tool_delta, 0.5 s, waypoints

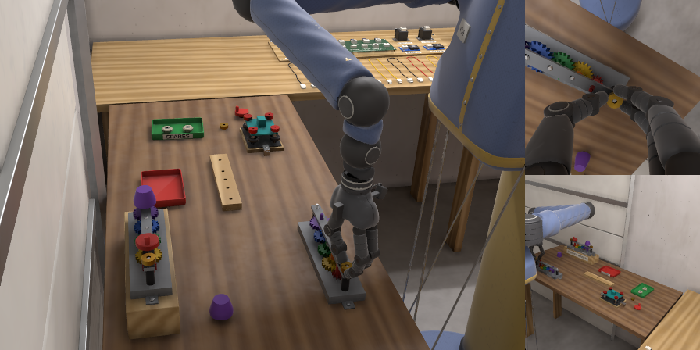R 193 826 1083, 0 100 0, 56 0 -83, 13, tips 0 -19 175, 15 11 177, -15 23 179. Base. Camera 915, 1 50 87, 100 -2 0

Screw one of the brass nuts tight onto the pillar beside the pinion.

R497500501500500525487t500506499i500502500m500487496 B500500500
